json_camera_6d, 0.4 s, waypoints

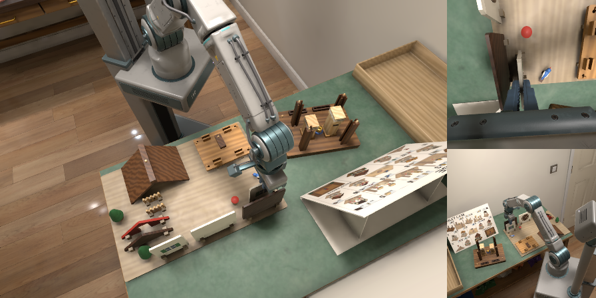R 114 93 759, 6 49 87, -41 -78 47, 6. Base. Camera 841, -6 -49 -87
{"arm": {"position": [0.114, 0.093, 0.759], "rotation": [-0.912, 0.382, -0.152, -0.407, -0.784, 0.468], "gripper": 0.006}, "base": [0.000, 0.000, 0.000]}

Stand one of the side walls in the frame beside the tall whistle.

{"arm": {"position": [0.113, 0.085, 0.746], "rotation": [-0.915, 0.379, -0.141, -0.398, -0.782, 0.479], "gripper": 0.001}, "base": [0.000, 0.000, 0.001]}
